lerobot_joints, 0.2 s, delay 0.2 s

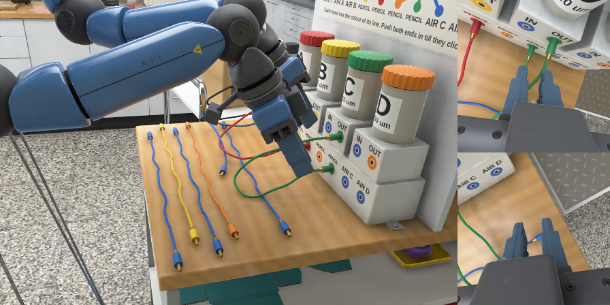R joints -5 2 107 -13 -80 24, 549 -222 133, 50 -18 -85, -33 -94 0, 21. L joints -34 23 79 -13 -70 49, 618 -86 148, 56 -12 -82, 17 -95 26, 17. Torso joints 831. Base. Camera 286 -693 415, 26 85 -46, 96 -27 5
{"right_j1.pos": -5.3, "right_j2.pos": 1.6, "right_j3.pos": 107.5, "right_j4.pos": -13.0, "right_j5.pos": -79.8, "right_j6.pos": 23.6, "right_grip.pos": 22, "left_j1.pos": -33.5, "left_j2.pos": 23.4, "left_j3.pos": 79.5, "left_j4.pos": -12.6, "left_j5.pos": -70.2, "left_j6.pos": 48.6, "left_grip.pos": 18, "t1.pos": 831.2, "forward.pos": 0.0, "left.pos": 0.0, "turn_left.pos": 0.0}

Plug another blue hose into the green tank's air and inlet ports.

{"right_j1.pos": -9.8, "right_j2.pos": 3.4, "right_j3.pos": 102.2, "right_j4.pos": -21.8, "right_j5.pos": -82.0, "right_j6.pos": 42.4, "right_grip.pos": 22, "left_j1.pos": -33.3, "left_j2.pos": 20.2, "left_j3.pos": 84.4, "left_j4.pos": -21.9, "left_j5.pos": -79.5, "left_j6.pos": 63.3, "left_grip.pos": 22, "t1.pos": 831.2, "forward.pos": -0.1, "left.pos": 0.0, "turn_left.pos": 0.0}
